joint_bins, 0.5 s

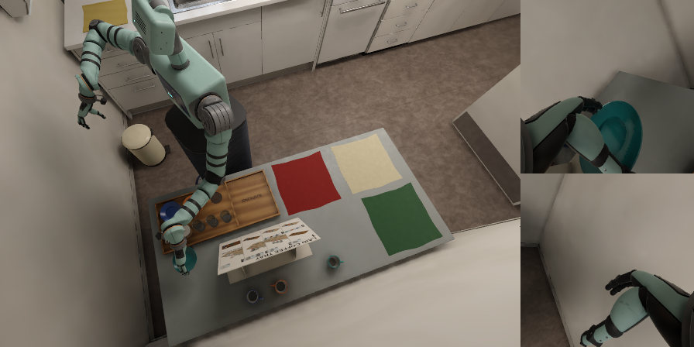R joints 33 84 -39 133 72 -79 86, 399 -294 1137, 0 1 -100, 100 0 0, 72, tips 13 -3 105, 18 81 105, 3 82 106. L joints 18 9 23 86 3 -90 69, 465 464 952, 2 3 -100, -49 -87 -4, 81, tips 14 19 98, 18 -97 99, 4 -93 103. Torso joints 430. Base. Camera 242 745 2066, -25 -31 -92, -75 66 -2

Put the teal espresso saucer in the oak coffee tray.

129 128 128 128 129 128 128 228 128 128 128 128 128 128 128 128 128 106 140 80 158 156 104 156 255 128 128 128 128 128 128 128 128 128 127 128 128 128
